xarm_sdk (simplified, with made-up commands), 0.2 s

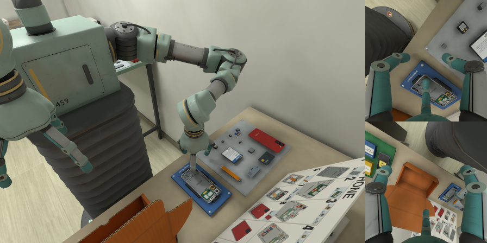R 312 -120 299, 0 0 -100, 0 100 0, 142, tips 0 -82 147, 71 41 147, -71 41 147. L 360 233 32, -8 10 -99, 35 94 7, 73, tips 0 45 147, 39 -23 147, -38 -22 145. Base. Camera 684 -86 608, -57 48 -66, 67 75 -4
right.set_servo_cartesian([311.9, -120.3, 298.8, -180.0, -0.1, -180.0])
right.set_gripper_position(850)
right.move_thumb(0.0, -81.8, 146.7)
right.move_index(70.7, 40.8, 146.7)
right.move_middle(-70.7, 40.8, 146.7)
left.set_servo_cartesian([360.0, 232.5, 31.7, 176.1, -6.1, 160.1])
left.set_gripper_position(436)
left.move_thumb(0.0, 44.9, 146.5)
left.move_index(39.0, -22.7, 146.5)
left.move_middle(-37.5, -21.9, 145.4)
base.move(0.0, 0.0, 0.0)

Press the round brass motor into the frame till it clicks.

right.set_servo_cartesian([311.9, -120.9, 298.7, -179.9, -0.2, -180.0])
left.set_servo_cartesian([356.1, 235.4, 13.8, 176.0, -6.7, 160.2])
left.set_gripper_position(445)
left.move_thumb(0.0, 44.3, 146.1)
left.move_index(39.1, -22.4, 146.9)
left.move_middle(-39.1, -22.0, 146.9)
base.move(0.1, -0.1, 0.0)
